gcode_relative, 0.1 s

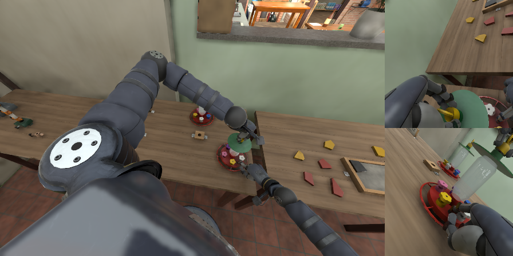R 470 -7 808, 14 27 -95, 46 83 31, 0, tips 33 78 94, 29 110 121, 5 40 64, -10 38 58, -22 37 54. L 510 93 1000, -1 1 -100, -96 28 1, 17, tips 16 -30 124, 24 -61 125, 7 -63 125, -10 -41 61, -21 -40 56. Base. Head 41 52. Camera 104 49 1506, 47 41 -79, 66 -75 0

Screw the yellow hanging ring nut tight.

T2 G91 G1 X0.0 Y0.0 Z0.0 A-0.4 B-0.1 C-7.0 S2.6
T2 M100 (ring) 0.0 0.0 -1.7
